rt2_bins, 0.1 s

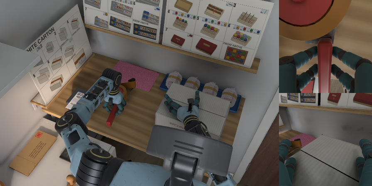R 579 150 1094, 83 54 -17, 55 -84 0, 112, tips 19 -66 131, 19 66 131, -19 66 131, -19 -65 131. L 522 453 925, 0 1 -100, 18 -98 -1, 15, tips 19 15 129, 19 -16 130, -19 -17 131, -19 14 130. Base. Camera -211 -37 1993, 61 30 -74, 43 -90 -1

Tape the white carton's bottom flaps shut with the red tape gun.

0 128 128 128 128 128 128 0 128 128 128 128 128 128 128 128 128 128 127 128 130 123 140 140 121 117 255 128 128 128 128 128 128 128 128 128 128 128 128 128 128 128
